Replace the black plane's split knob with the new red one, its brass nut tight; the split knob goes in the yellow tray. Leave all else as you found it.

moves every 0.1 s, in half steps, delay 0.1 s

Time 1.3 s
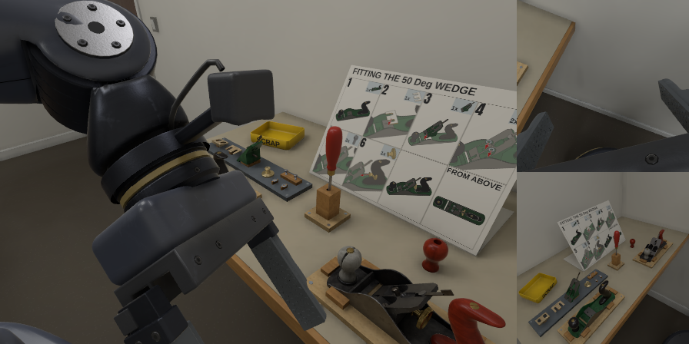C531 R502552273551569449466462414110e401472282

hold
B505500500
B517500500
B532500500
B545500500
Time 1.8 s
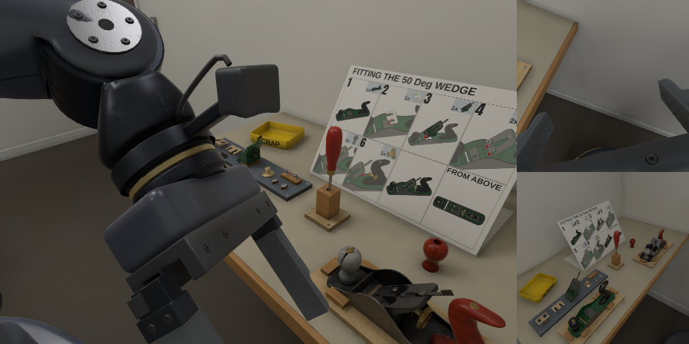C531 R505552279551569449466462414110e404472288

B553501500
B555501500
B548500500
B536500500
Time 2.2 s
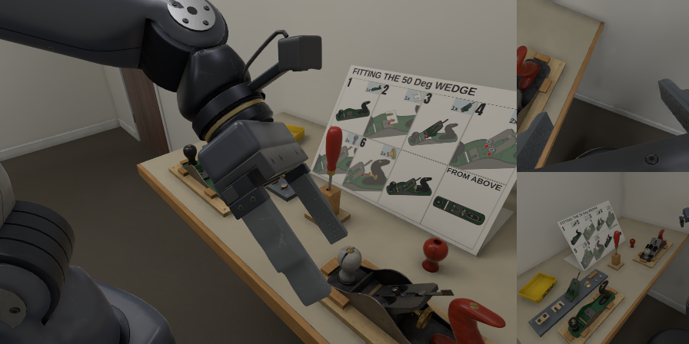C531 R514552301551569449466461414110e413472309

B522500500
hold
hold
hold
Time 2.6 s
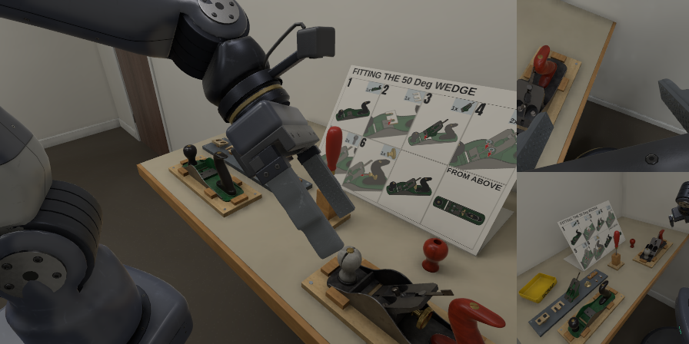C531 R516552306551569449466462414110e415472314

hold
hold
R502500504504504498500
R504500507508510497497
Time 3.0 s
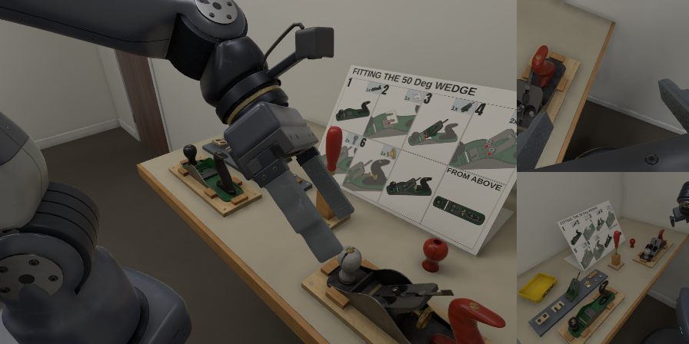C531 R516552306551570449465463414110e415472314

R509500514514516494500
R511500521518520490500
R511500524522524488500
R512500525522526488495
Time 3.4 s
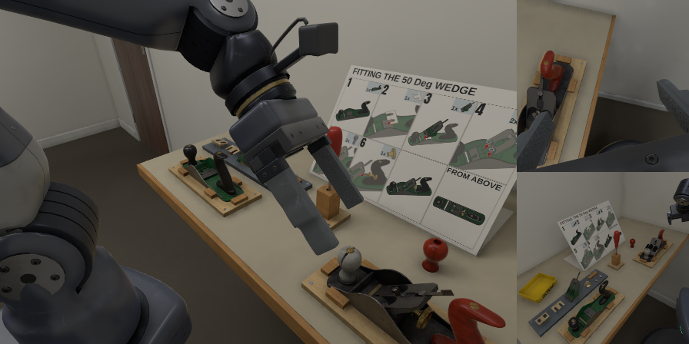C531 R518552310549573451450477416107e418471315

R514500526524526489500
R512500528524528489500
R511500529522528491500
R509500531522526491495
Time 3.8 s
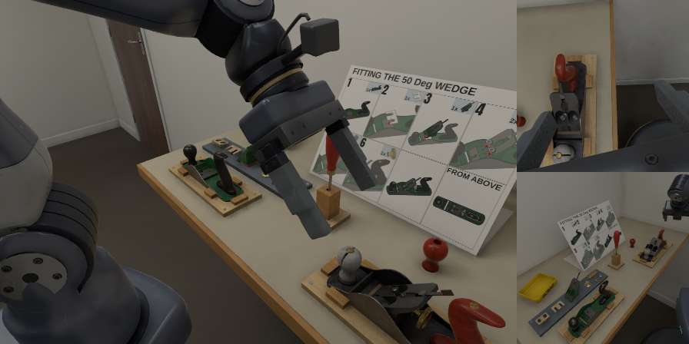C531 R521552316545577455433496426102e423471316

R508500529522528491500
R509502531522528491500
R508502532522528491500
R508500532521528492496
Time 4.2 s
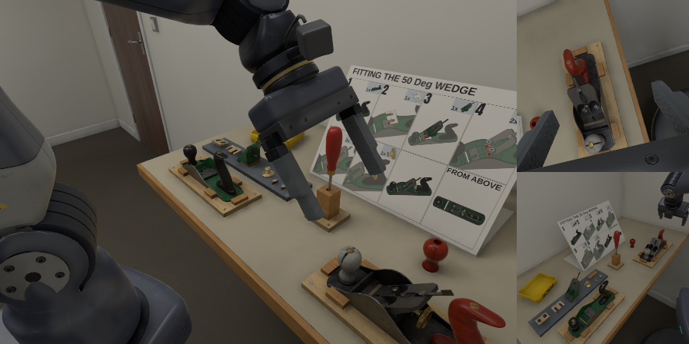C531 R523552322542581459419512443097e427470317

R508502532522528494500
R508502535522530494497
R505502535520530494500
R507502537521530495500
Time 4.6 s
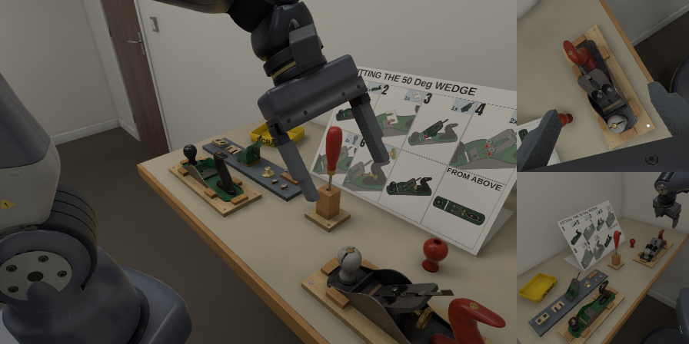C531 R524552330537585463410524465090e432470319

R505502538521530495500
R504502537521530495495
R503502538520532497500
R504500539520532497497
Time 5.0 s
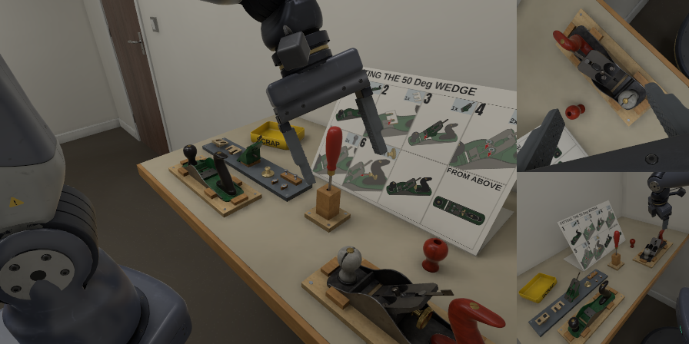C531 R525553338532589469405531492085e436470321

R503502541520530497500
R501502540518532498500
R501500542520532499500
R500500544520532499495
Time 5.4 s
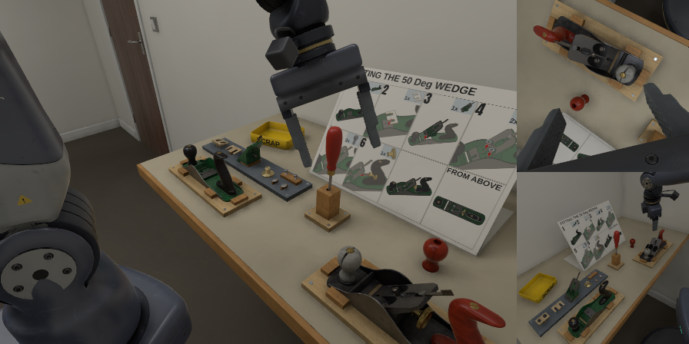C531 R526553347527593475407532519082e440471324

R498502542517532499500
R499502545516534501500
R497500544517534502500
R497500544517534502495
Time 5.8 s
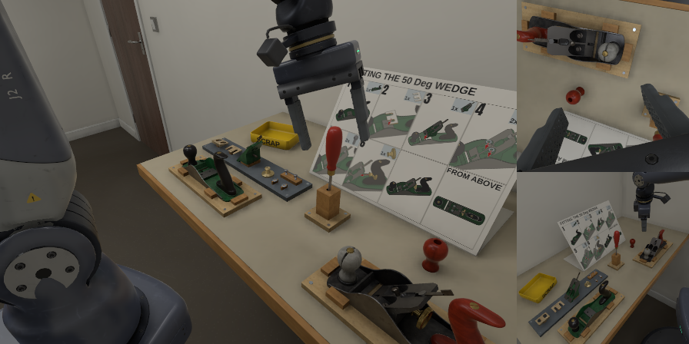C531 R525553357521596480415528545077e444471327

R496500545517532502500
R494500547516532504497
R493498545514534505500
R492500547514534505497
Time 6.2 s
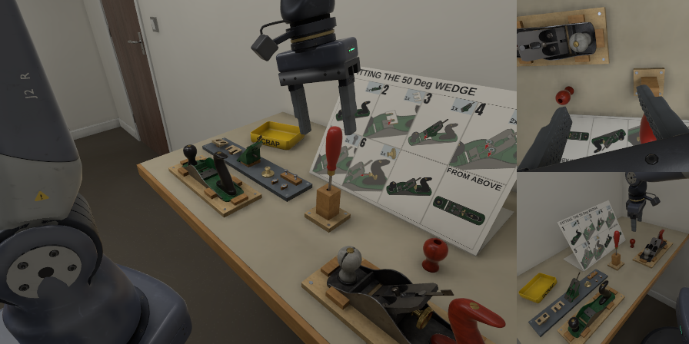C531 R524553367515598487430520568069e448472330

R490500548514534505500
R490498548513534507500
R490498548512534508500
R489498547512534508495
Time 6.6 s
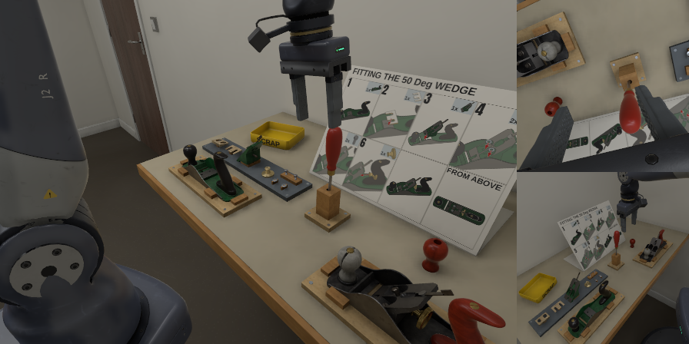C531 R522553378508599494449510586066e452473334

R487498546510532510500
R487498543509530508500
R490498534507524507500
R494498521504514504500
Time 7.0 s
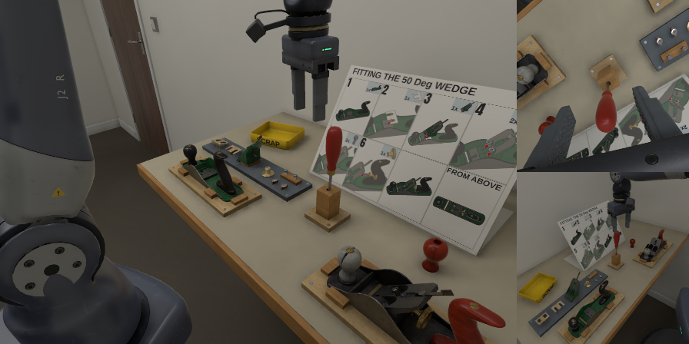C531 R520553387501600499469501595061e455475337

R497500509503508503500
hold
R499498499
hold
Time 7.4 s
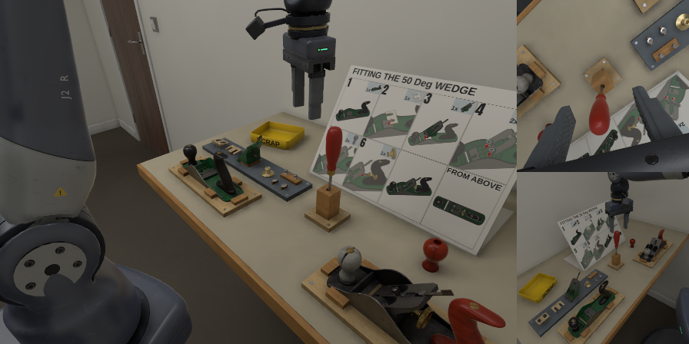C531 R519553388500600500472500596061e455475337

hold
hold
hold
R500498497
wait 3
R510510498500500500497
R523522496
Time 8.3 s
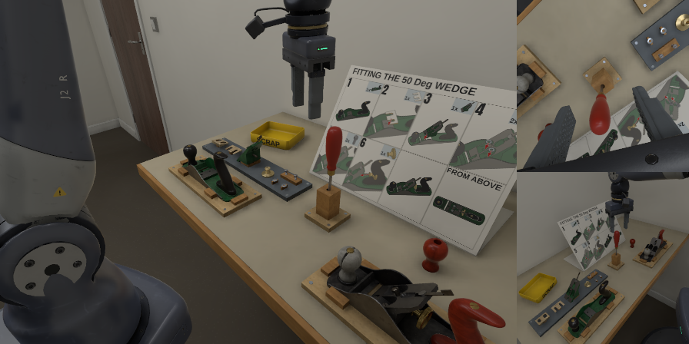C531 R520553388500600500472500596060e456475338

R538538495501502501493
R545550493503502503491
R541554495503500503500
R531552496501500501496
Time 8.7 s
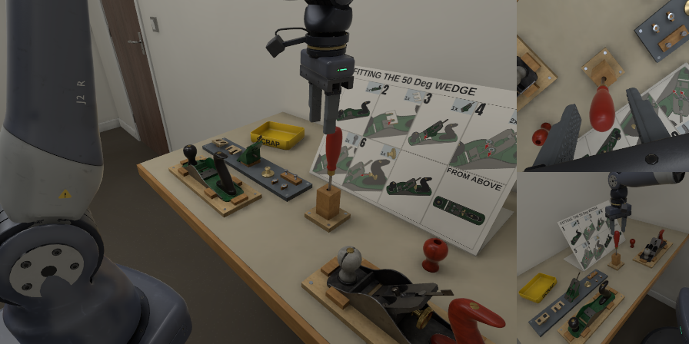C531 R529563387498600502473498596049e464478341

R521546498
R514542500501502499497
R508538500
R504532501500500500500
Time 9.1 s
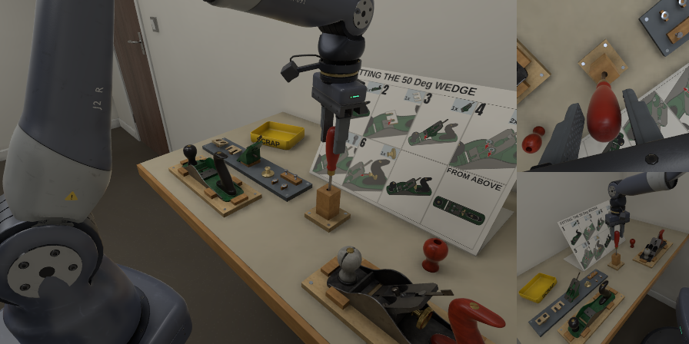C531 R532573387498600502474497596042e469481343

R501516501
hold
hold
R499498499500500500460
R499500499500500500460
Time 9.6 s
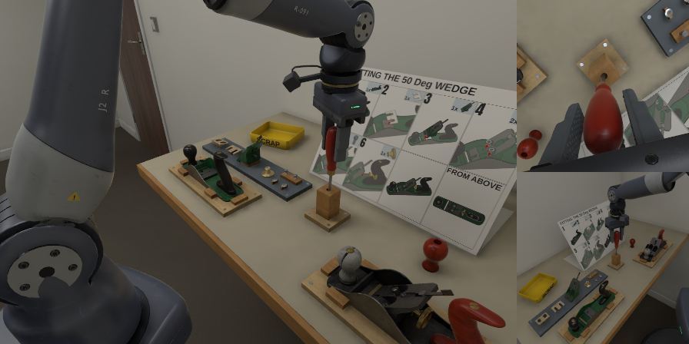C531 R533575387498600502473498596042e470482344

R499500499500500500460
R499500499500500500467
hold
hold
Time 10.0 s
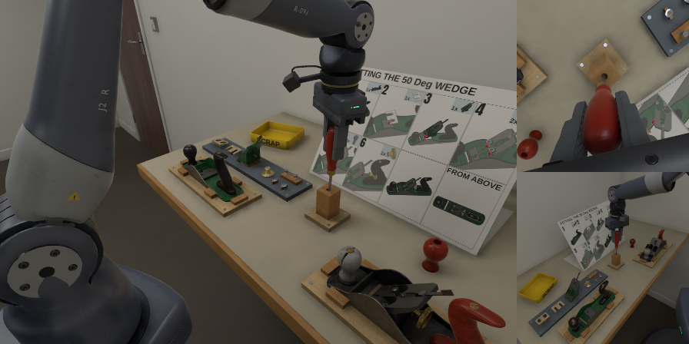C531 R533576387498600502473498596028e470482344

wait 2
R500482500
R499464501499500499500
R496444502
R496434502499498499500
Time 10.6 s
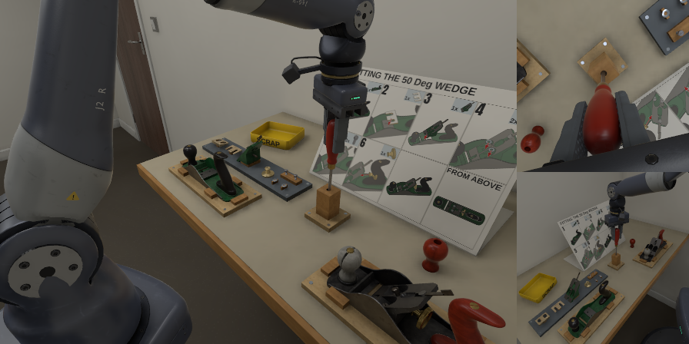C531 R532569388499600501473498596028e467480343

R499430501497502497500
R497434500499508499500
R497442489499518499500
R499458477500530500500
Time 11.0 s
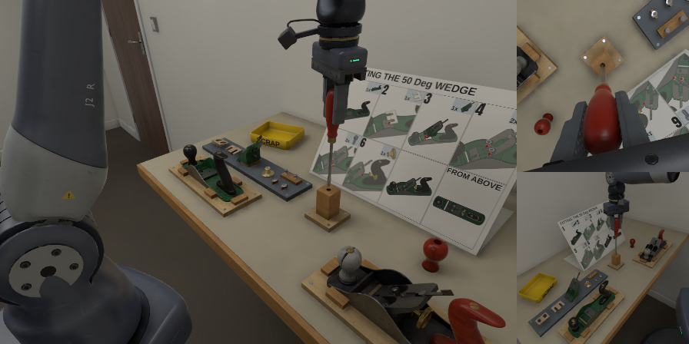C531 R532555387500600500480500598028e464478341

R500476467500536500500
R500490462500536500500
R500498459500536500500
R500498459500536500500
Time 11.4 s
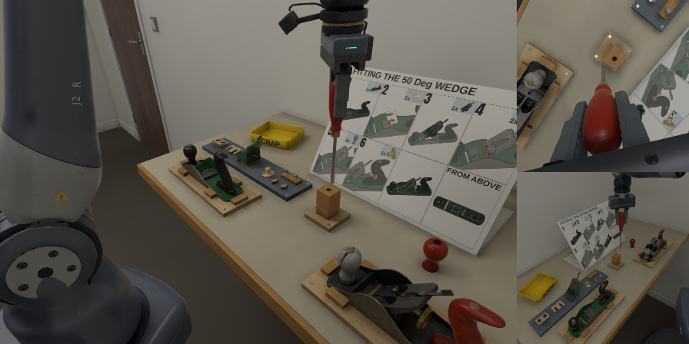C531 R532552380500600500506500600028e461477337

R499498458500538500500
R499500458499536501500
R500498456499536501500
R500500459500536500500
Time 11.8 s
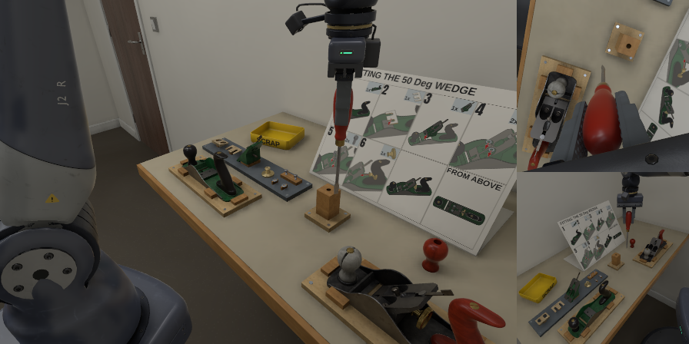C531 R532552371500600500534500594028e459475333

R500498459500536500500
R500498459500536500500
R500498459499536499500
R499500458499536499500
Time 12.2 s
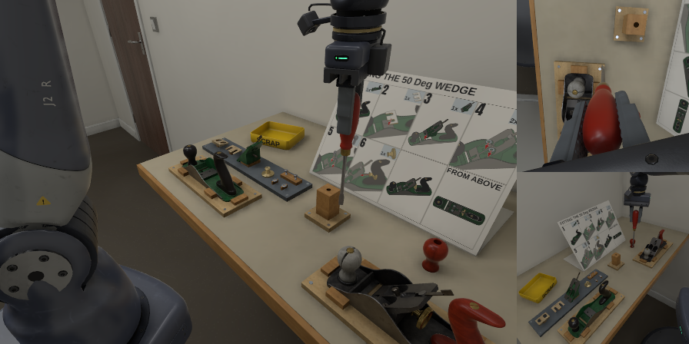C531 R532552362500600500559500581028e456474330

R499498460500536500500
R500498459500536500500
R499500460500536500500
R500500462500536500500
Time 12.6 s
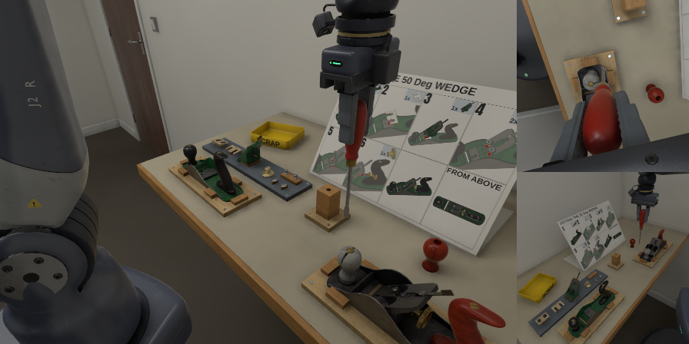C531 R532552353500600500578500562028e454473327

R499500463500536500500
R500500465499536501500
R500502467499534501500
R499506472500532500500
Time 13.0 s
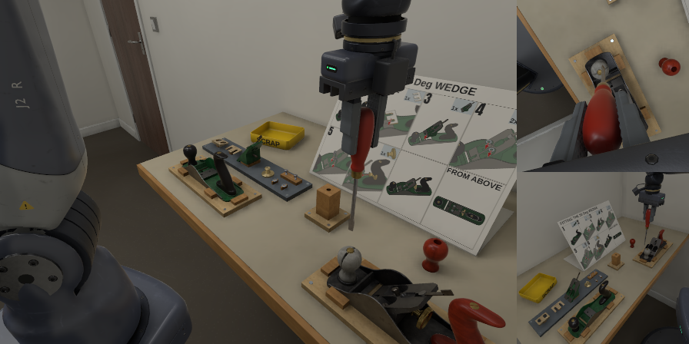C531 R532552345500600500592500539028e453473325

R499510477500524500500
R500512486500516500500
R501508493
R500502497
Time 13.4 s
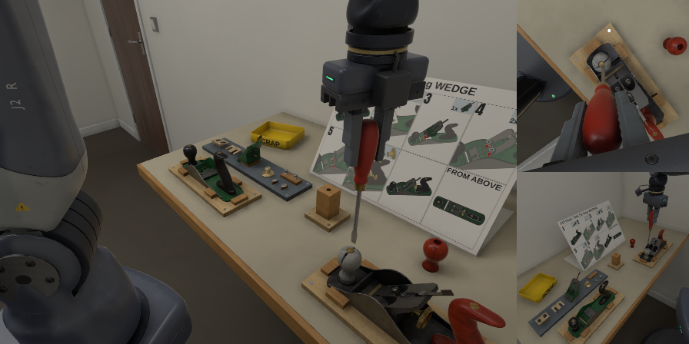C531 R532555342500600500596500527028e453473324

hold
hold
R497502500
R496506502
R494508500
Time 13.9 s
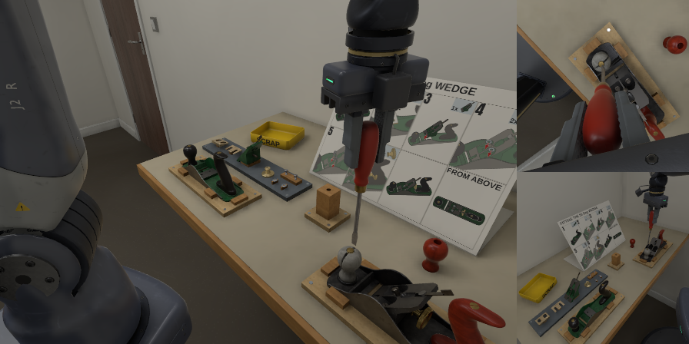C531 R532555342500600500596500527028e453473324

R494508500
R496506499
R496506499
R496506499
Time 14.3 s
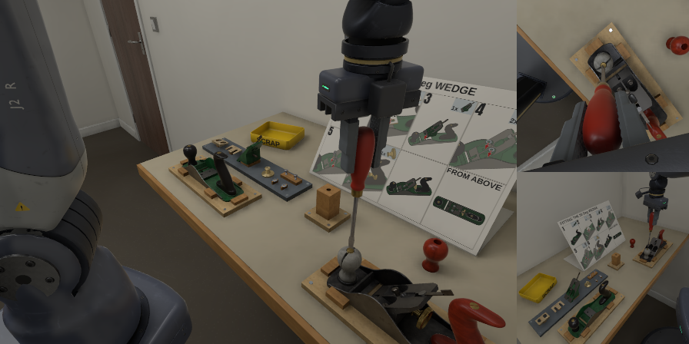C531 R531557342500600500596500527028e453473324

R497506500
hold
R500502500
R500502500
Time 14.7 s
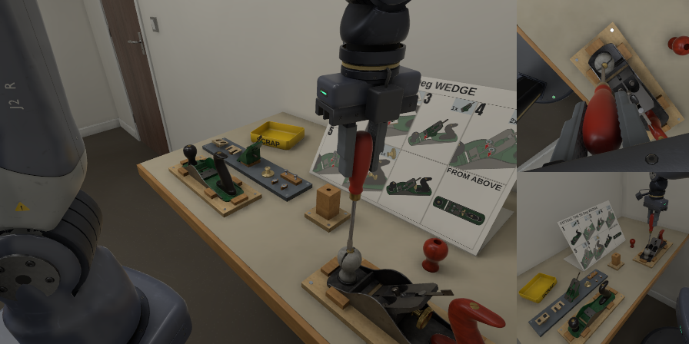C531 R531558342500600500596500527028e453473324

R500502500
R500502500
R500498500
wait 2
R499500499
hold
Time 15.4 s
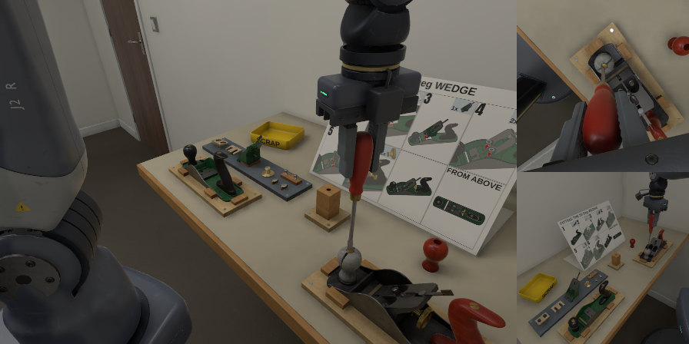C531 R531558342500600500596500527028e453473324

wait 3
R500500500
R501500501
hold
R504500501
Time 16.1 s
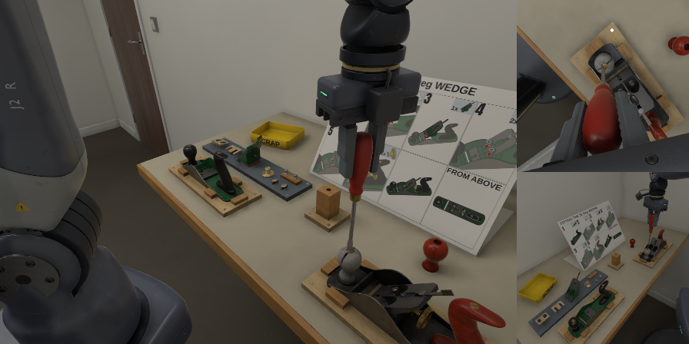C531 R531558342500600500596500527028e453473324

hold
R503500500
R503500500
R504500501
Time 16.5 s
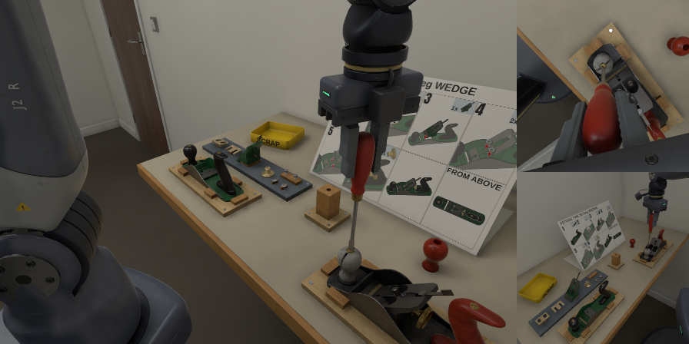C531 R531558342499600500596501527028e454473325

R501500501501496499500
R500498500500494497500
R497498500500496497500
R497500500501498499500
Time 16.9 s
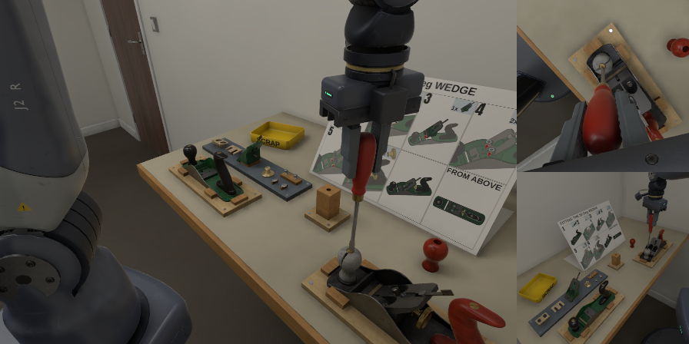C531 R532559342500600499596500529028e454473325

R496502499
hold
R499502499
hold
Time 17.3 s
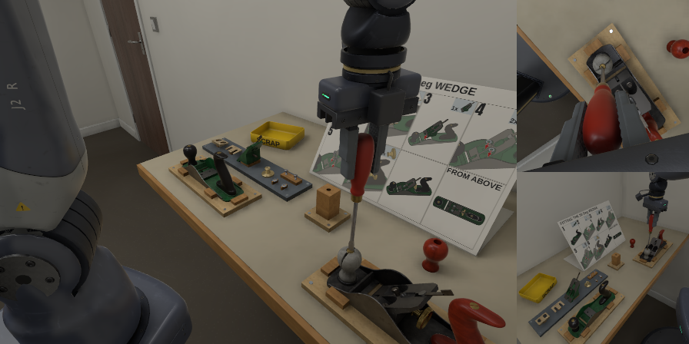C531 R531559342501600500595499530028e453473324

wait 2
R500506500
R500508500499488501500
R500508500500466500500
R500508500500442500500
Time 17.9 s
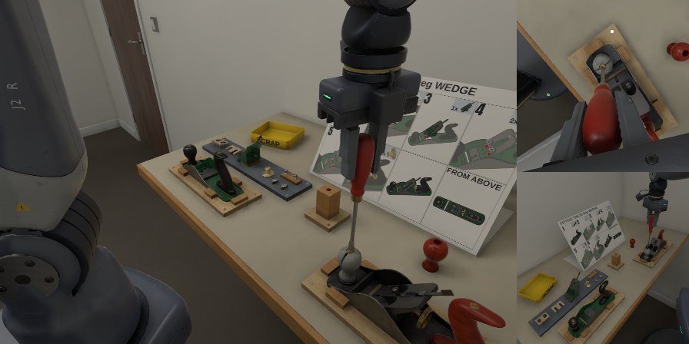C531 R531559342500600500591500540028e454473324

R500510500500420500500
R500510500500410500500
R500510500500406500500
R500510500500406500500
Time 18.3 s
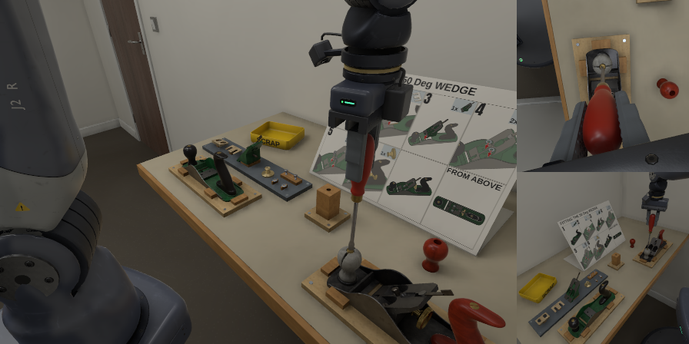C531 R531559342500600500550500587028e454473324

R500508500499406499500
R499508499499408499500
R499508499500406500500
R499510499500406500500
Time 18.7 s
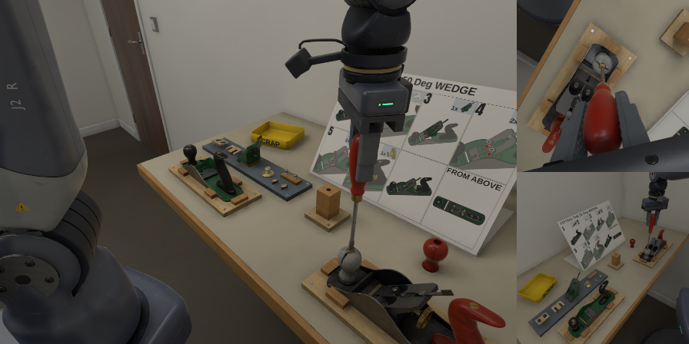C531 R531559342500600501483499598028e454473324

R500508500499408501500
R499508501497408500500
R499508499499404499500
R499510499500406500500
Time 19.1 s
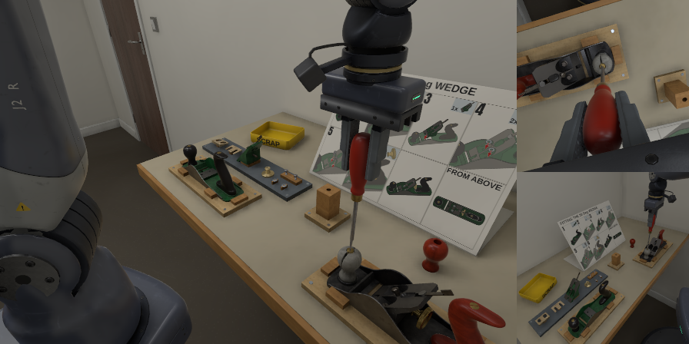C531 R531559342500600500424500565028e454473324

R499508499500406500500
R500508500499406499500
R500508500499406499500
R500508500499404499500
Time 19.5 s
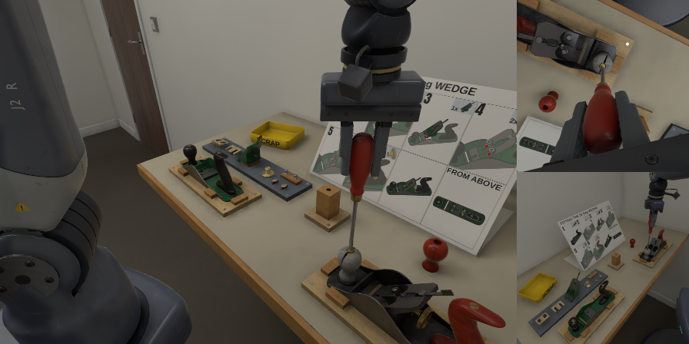C531 R531559342500600500400500501028e454473324

R500508500500408500500
R499510499500408500500
R499510499499406499500
R500510500499406499500
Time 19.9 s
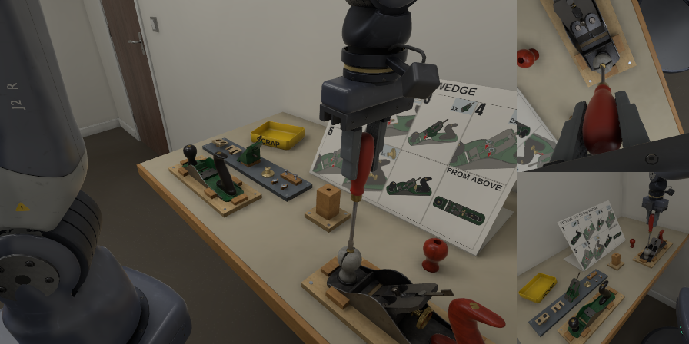C531 R531559342500600500423500437028e453473324

R500510500500408500500
R501510499500406500500
R500508500500406500500
R500508500500420500500
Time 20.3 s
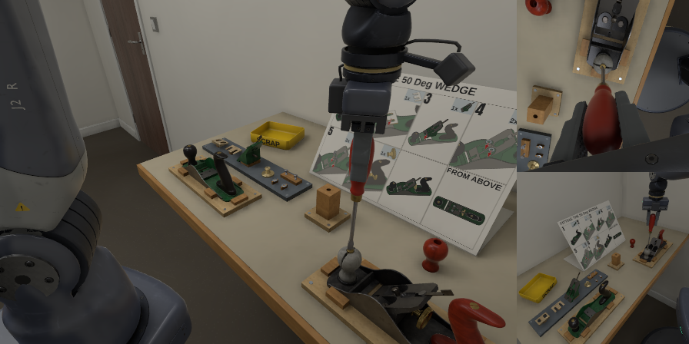C531 R531559342500600500480500402028e454473324

R500508500500456500500
R499508499500486500500
hold
hold
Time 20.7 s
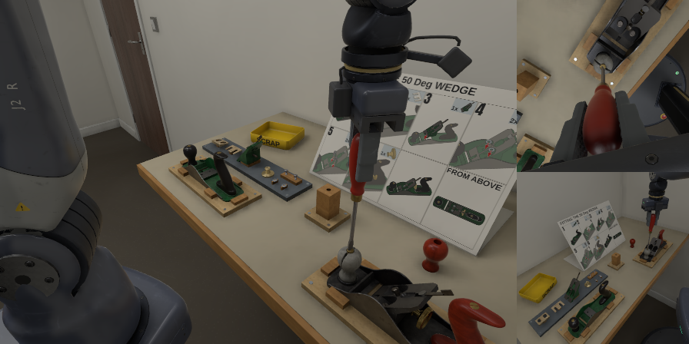C531 R531559342500600500500500400028e454473324

R500496500
R500484503499502501500
R499474516500508500500
R500474533500516500500
R501484564500522500500
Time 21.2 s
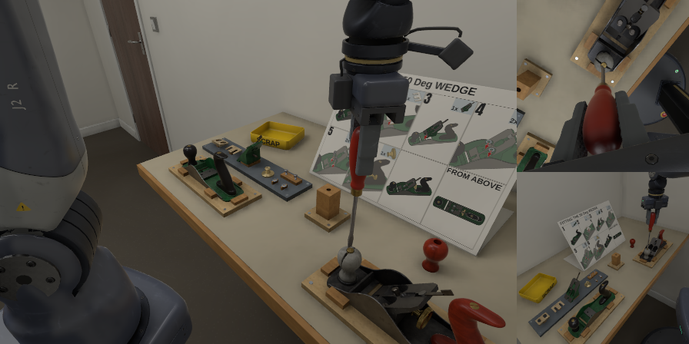C531 R531555344500600500495500400028e453473325

R500494591500524500500
R500500605500526500500
R499500606500528500500
R500500605501530501500
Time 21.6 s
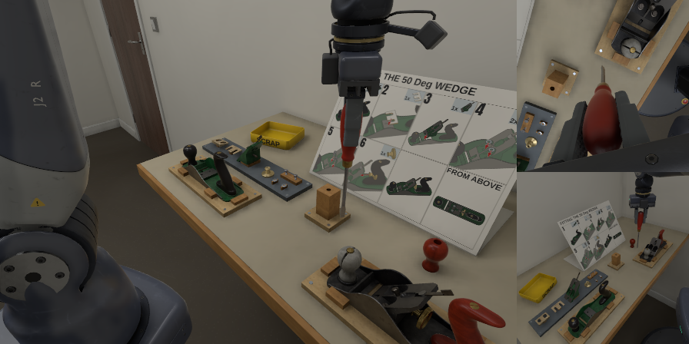C531 R532554364500600499477499403028e458475332

R500500602501530501500
R500504585501530501500
R499508562500526500500
R500516541501516499500
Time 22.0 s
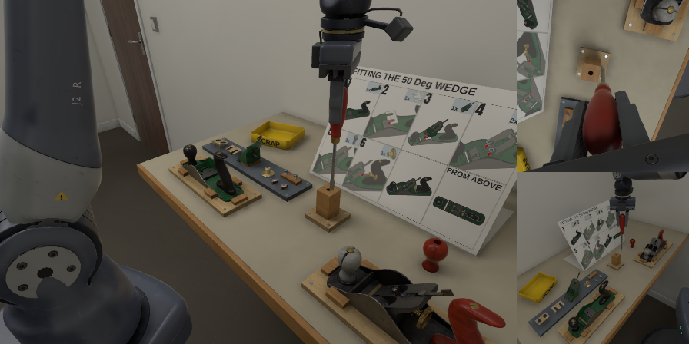C531 R532555384499600500456499410028e463478340

R499522521501508499500
R499516507
hold
hold
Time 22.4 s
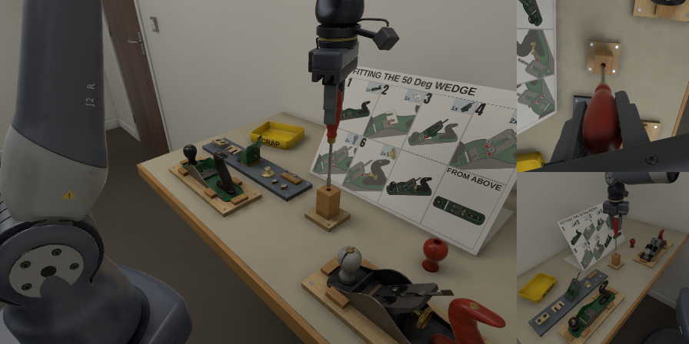C531 R532558389500600500451500413028e465479342

hold
R500500497
R501504496
R501506496
R500508497
